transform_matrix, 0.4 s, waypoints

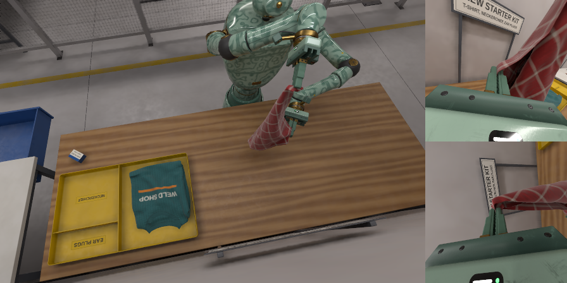R 620 -99 631, 85 -37 -38, -43 -5 -90, 2. L 641 -28 321, 86 -52 3, -52 -86 2, 2. Base. Camera 991 -414 1137, -42 6 -91, 18 98 -3
right matrix: -0.312 -0.428 0.848 0.620 -0.928 -0.054 -0.369 -0.099 0.204 -0.902 -0.381 0.631; gripper: 0.002
left matrix: -0.018 -0.516 0.857 0.641 0.032 -0.857 -0.515 -0.028 0.999 0.018 0.032 0.321; gripper: 0.002
base: 0.000 0.000 0.000

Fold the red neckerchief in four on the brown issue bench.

right matrix: -0.120 -0.469 0.875 0.612 -0.928 -0.260 -0.267 -0.108 0.353 -0.844 -0.404 0.628; gripper: 0.000
left matrix: -0.030 -0.672 0.740 0.622 0.027 -0.740 -0.672 0.020 0.999 -0.001 0.040 0.346; gripper: 0.001
